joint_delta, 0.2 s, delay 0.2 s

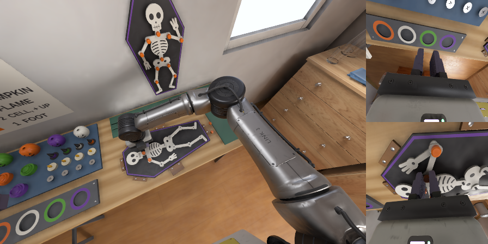R joints 88 3 -104 90 87 -77 83, 462 88 41, 1 -1 -100, 8 -100 1, 13. L joints 118 92 -110 120 93 -97 34, 358 481 179, 0 0 -100, 9 -100 0, 18. Torso joints 233. Camera 223 -21 585, 46 -16 -87, -32 -95 0

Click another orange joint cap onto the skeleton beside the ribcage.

R500501500502499500501515 L500500500500500501500500
